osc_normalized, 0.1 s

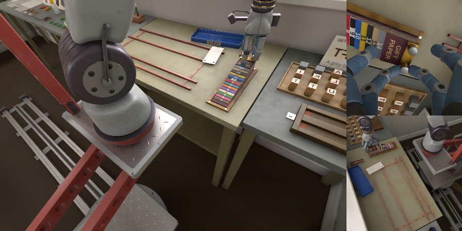R 741 -177 855, 1 0 -100, 93 37 1, 83, tips 19 -49 147, 18 50 147, -18 13 144, -18 -14 145. Base. Camera 174 -321 1225, 43 44 -78, 60 -79 -11

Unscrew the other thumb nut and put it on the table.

[-0.016, -0.016, 0.001, -0.005, 0.003, 0.324, -0.31, 0.000, 0.000, 0.000, 0.000, 0.000, 0.000, 0.000, 0.000, 0.000, 0.000, 0.000, 0.000, 0.000, 0.000, 0.000]
